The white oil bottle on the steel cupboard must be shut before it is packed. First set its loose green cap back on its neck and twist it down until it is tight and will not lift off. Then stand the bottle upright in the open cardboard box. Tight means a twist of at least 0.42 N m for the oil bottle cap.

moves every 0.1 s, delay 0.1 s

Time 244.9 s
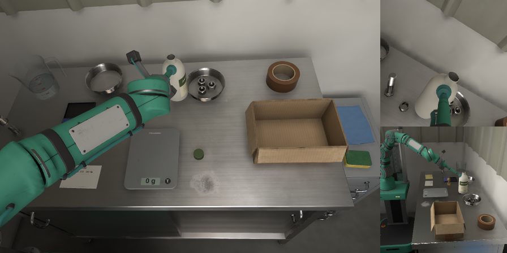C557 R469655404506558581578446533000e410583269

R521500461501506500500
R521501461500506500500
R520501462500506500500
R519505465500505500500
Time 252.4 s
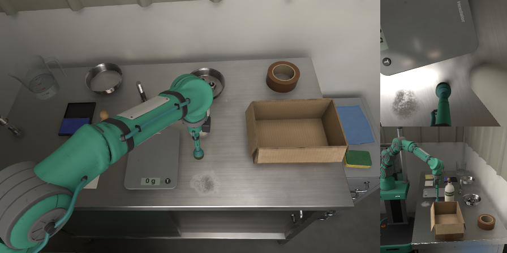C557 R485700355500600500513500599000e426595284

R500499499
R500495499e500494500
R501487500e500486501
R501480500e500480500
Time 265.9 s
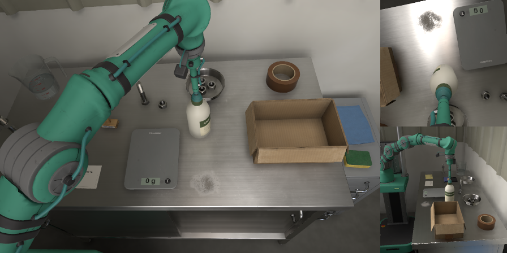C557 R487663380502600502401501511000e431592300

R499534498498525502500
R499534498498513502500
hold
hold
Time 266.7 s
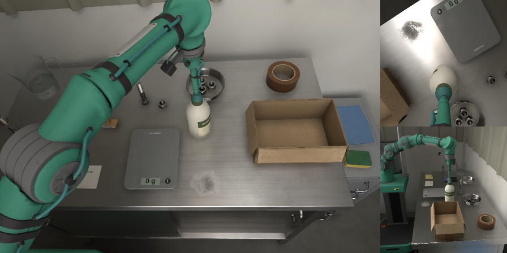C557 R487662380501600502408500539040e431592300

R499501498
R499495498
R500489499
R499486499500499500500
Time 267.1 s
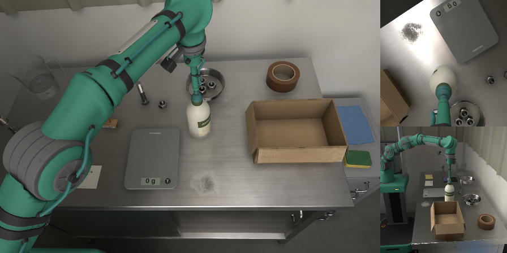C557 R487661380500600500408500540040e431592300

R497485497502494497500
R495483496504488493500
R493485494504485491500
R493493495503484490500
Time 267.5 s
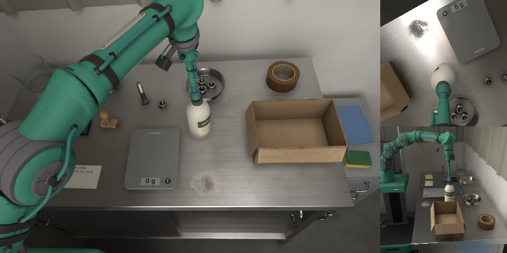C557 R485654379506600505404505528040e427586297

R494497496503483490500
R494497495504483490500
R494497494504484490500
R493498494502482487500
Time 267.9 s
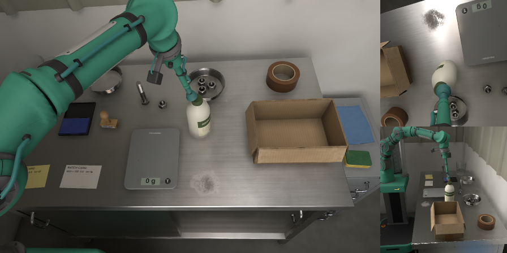C557 R483653377519597513402519504040e418574286

R492499495501480485500
R492499495501478484500
R494502494501477481500
R494506494499476477500
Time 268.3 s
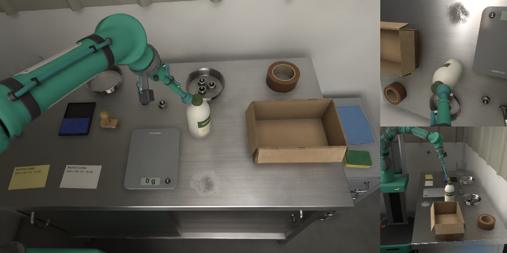C557 R480653375535590524412541475040e408567275

R494508495498477476500
R495509497498481479500
R497510497498485481500
R498510497497487482500
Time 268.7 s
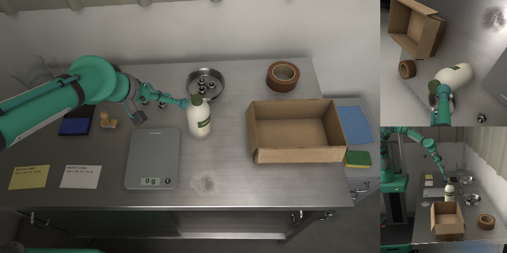C557 R478657373554576537442565450040e399564264

R498510498497487483500
R499509498497489483500
R499509498497490484500
R499506499498493489500
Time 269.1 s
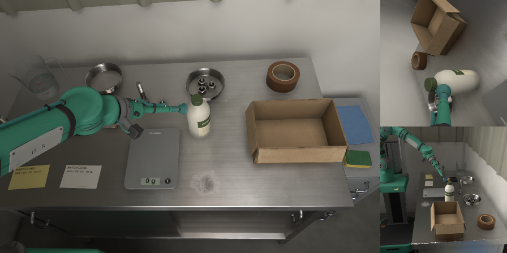C557 R477662372565562544471574439040e395569260

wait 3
R500499499
hold
R501501500
R505505503
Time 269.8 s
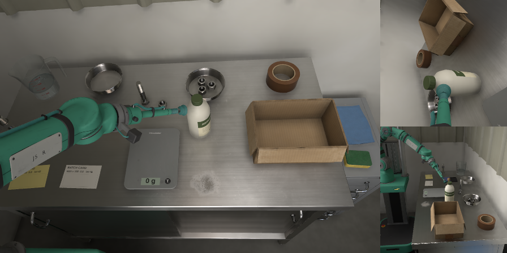C557 R476663372567558547478575437040e394572258

R508508505
R509508505
R508506504500500499460
R506504503
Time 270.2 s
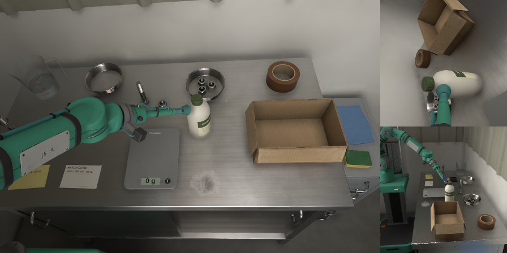C557 R479666374567558546478575437040e396574261

R503501501
hold
R500499499
hold
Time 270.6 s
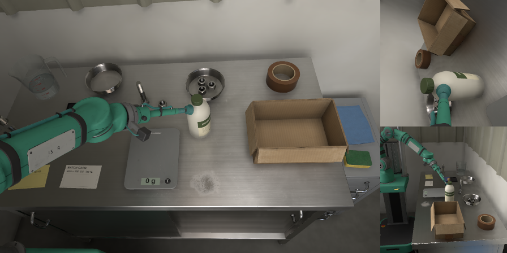C557 R481668376567558546479575437000e397576263

R501499500
hold
hold
hold
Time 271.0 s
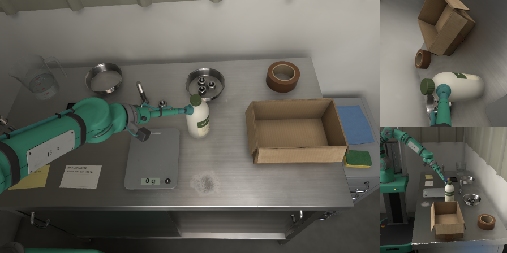C557 R481668376567558546479575437000e397576263

hold
hold
R503500501
hold
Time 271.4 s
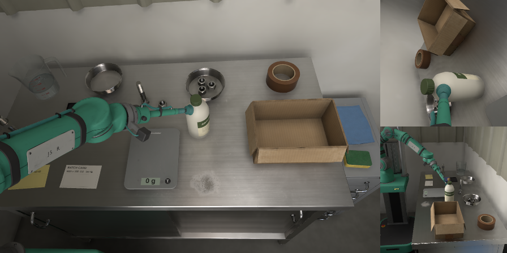C557 R481668376567558546479575437000e397576263

R502500501
hold
hold
R501493500
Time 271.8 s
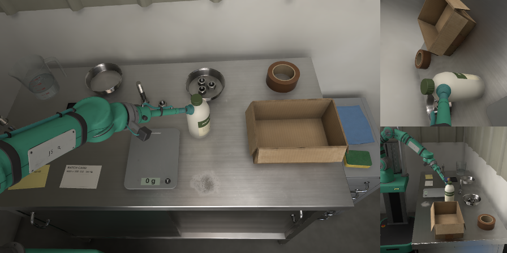C557 R481668376567558546479575437000e397576264

R501484499
R506472499501501500500
R512466498
R522462497500502500500
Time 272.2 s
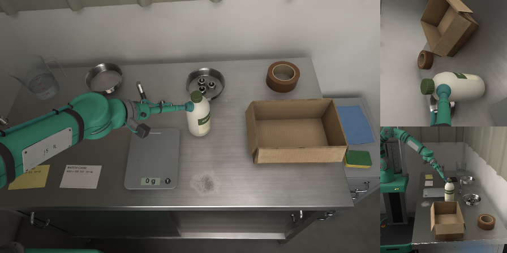C557 R482662375567558546478575437000e397573262

R530460495500503500500
R535461495500503500500
R537462495500504499500
R540466495501504498500
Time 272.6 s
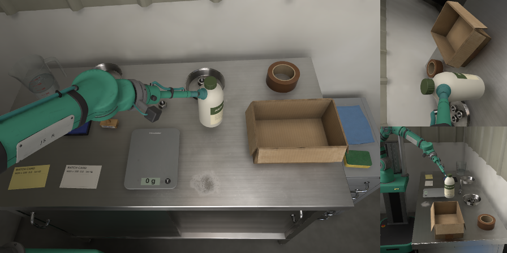C557 R491647374568559544476574438000e399566261

R544472494501504499500
R548479493500504499500
R550485493500505499500
R550492493501505499500
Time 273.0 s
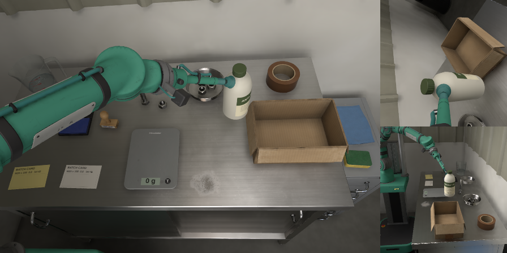C557 R510634372571558540473575439000e405565265

R551495493501505499500
R552499492501505499500
R551501493500504498500
R547502493500504498500
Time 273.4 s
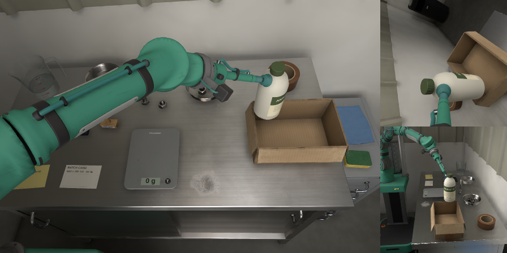C557 R532631369574558535468575442000e416569271

R541501494501504499500
R532501495501503499500
R524500496500502499500
R513500498500501499500
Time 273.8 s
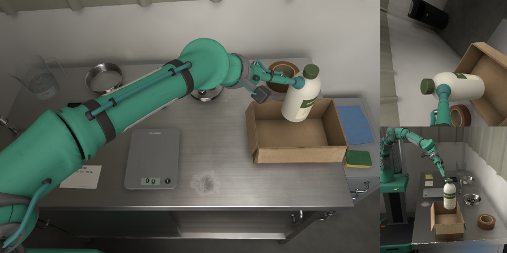C557 R551632367576557531466576444000e427575276

hold
hold
R500498499
hold
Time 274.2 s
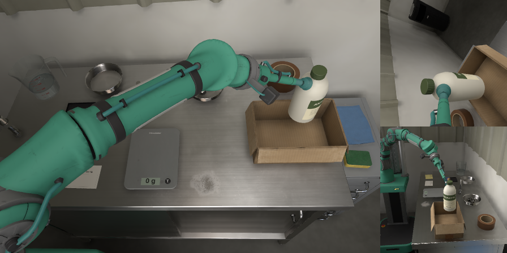C557 R556633366577556530466576444000e429577277

hold
hold
R501499499
hold
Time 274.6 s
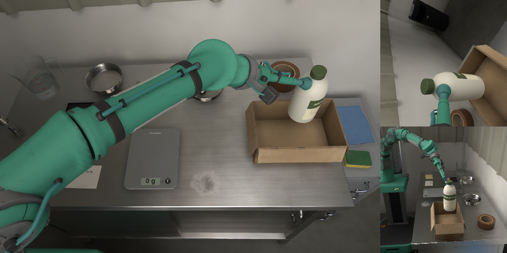C557 R555633366577556530466576444000e428576277

hold
R499509497
R497521494499500501500
R497532494
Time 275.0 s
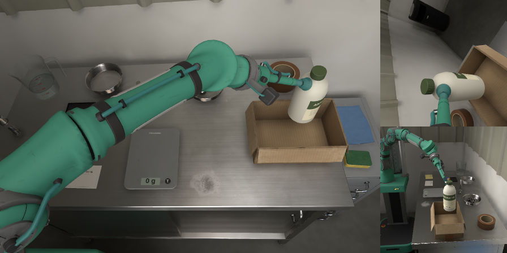C557 R555634366577556530466576445000e428576277

R498538495499500501500
R499542497
R500539499
R500534499
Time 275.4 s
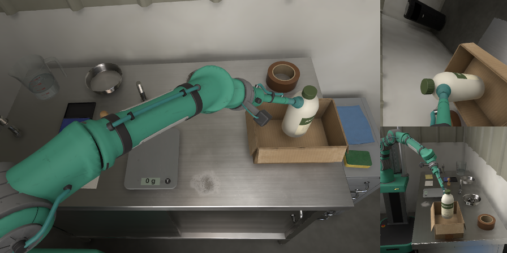C557 R554651364576558529465575443000e429581277

R500530499
R501522499
R501517500e503506504
R501510500
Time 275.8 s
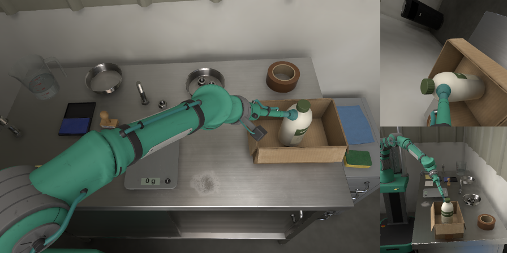C557 R554663364576558529465575443000e431587279

R500505499
hold
hold
hold
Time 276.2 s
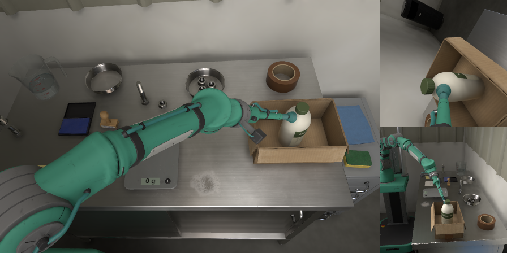C557 R554666364577557529465575444000e431588279

R501505499500501501530
hold
hold
hold
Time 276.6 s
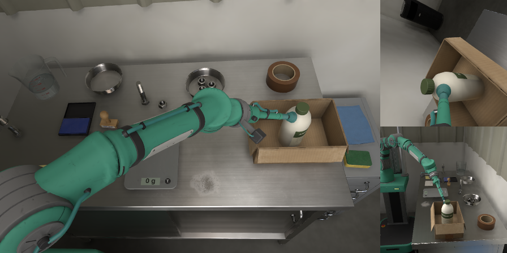C557 R554666364577558529465575444000e431588279

hold
hold
R497497498
R493494497
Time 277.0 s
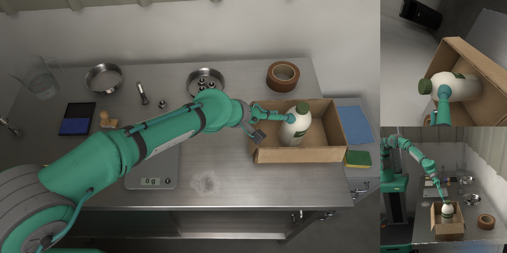C557 R554668364576558529464575444040e431588279

R487487495
R481479492499500502500
R477475490498500505500
R477472490497500508500
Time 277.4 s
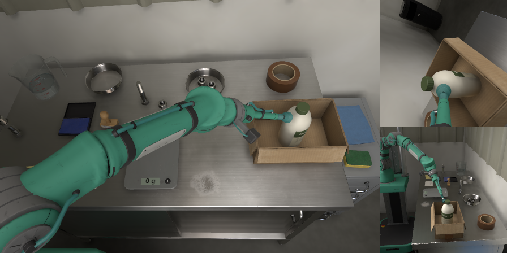C557 R549663362576559528464574443040e427583277

R477471490496500511500
R476469490495500513500
R475468491495500515500
R478473493495500514500
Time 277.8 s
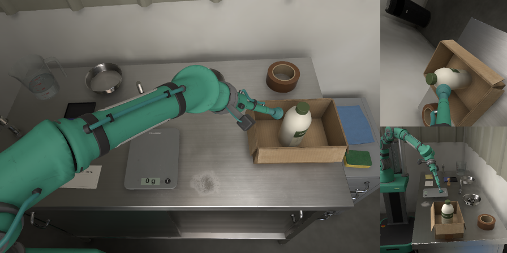C557 R540652358568568526456567440040e422571272

R484479494496500511500
R491488496498500506500
hold
R500498498500500501500
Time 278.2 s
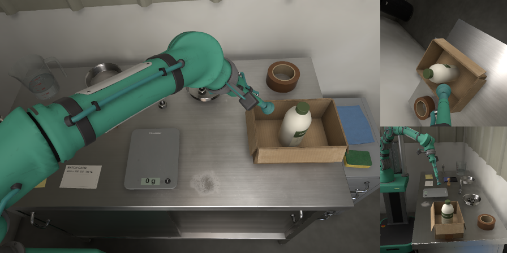C557 R532642355555581521445554436040e422567272

R500498499
hold
hold
hold
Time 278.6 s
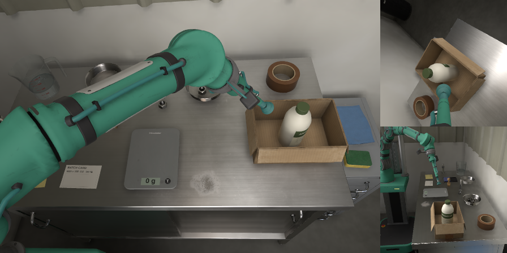C557 R532641355555581521445554436040e422568272

R499498498
hold
R499498498
R499499498
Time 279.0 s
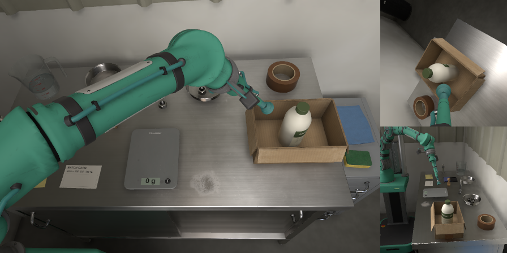C557 R532641355555581521445554436040e422567272

hold
hold
hold
hold
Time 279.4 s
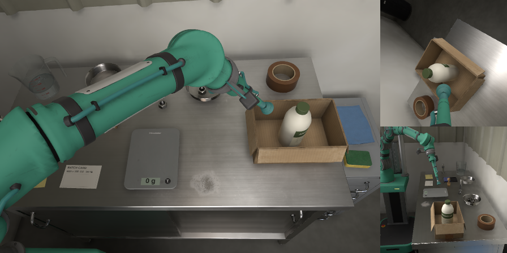C557 R532641355555581521445554436040e422567271

done
